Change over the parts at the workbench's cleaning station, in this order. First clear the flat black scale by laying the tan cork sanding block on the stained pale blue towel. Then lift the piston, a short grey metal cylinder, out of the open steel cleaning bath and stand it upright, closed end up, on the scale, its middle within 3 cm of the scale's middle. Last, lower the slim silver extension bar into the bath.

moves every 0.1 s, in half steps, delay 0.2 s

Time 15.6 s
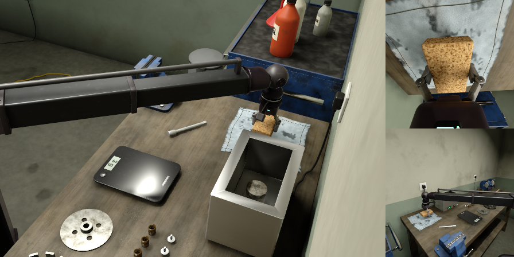C540 R576721520500600500409500542061e551674514

R499536498e497536499
R500518500e498518501
hold
hold
R500498500500500500510
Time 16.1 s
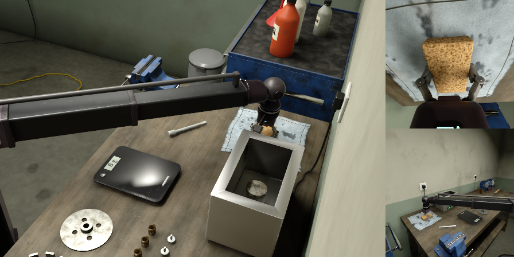C540 R576730520500600500409500542061e552682514

hold
hold
hold
hold
hold
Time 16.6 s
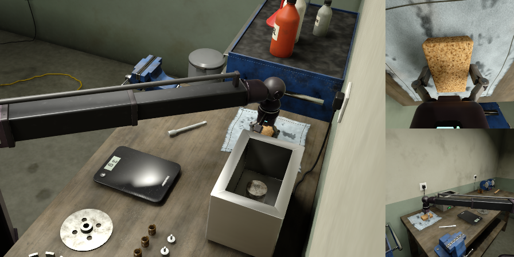C540 R576730520500600500409500542070e552681514

hold
R500492500e499492498
R500480500e499480498
R499466498e499468498
R499458498e497460499
R500450500e500458500
R500442500e500456500
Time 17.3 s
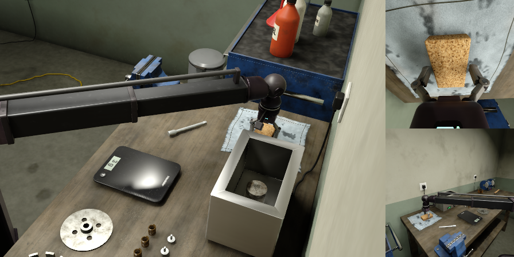C540 R576725520500600500409500542070e551675514

R500444500e500458500
R500444500e500458500
R500444500e500458500
R500442500e499456498
R500444500e499458498
